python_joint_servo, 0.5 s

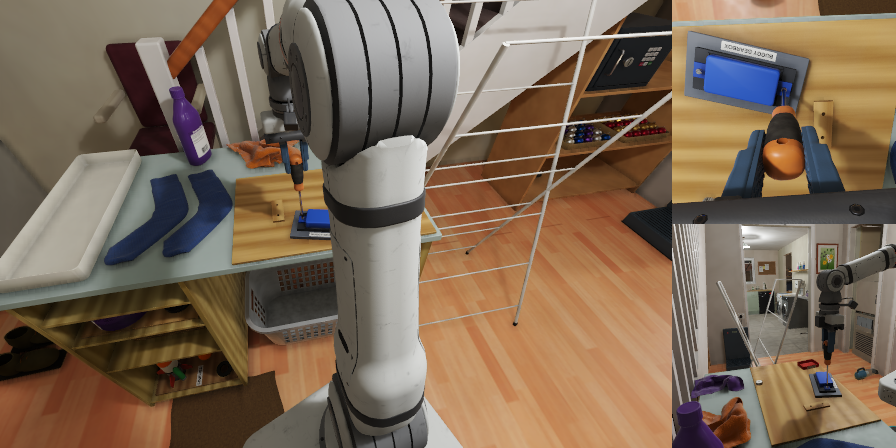R joints 15 10 97 -1 73 3, 514 -120 194, 0 -1 -100, 30 95 -1, 27. Torso joints 323. Camera -8 107 567, 60 -38 -70, -53 -85 0
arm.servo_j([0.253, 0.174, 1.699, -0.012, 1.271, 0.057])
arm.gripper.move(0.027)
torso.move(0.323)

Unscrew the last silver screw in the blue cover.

arm.servo_j([0.250, 0.184, 1.697, -0.013, 1.275, -1.016])
arm.gripper.move(0.017)
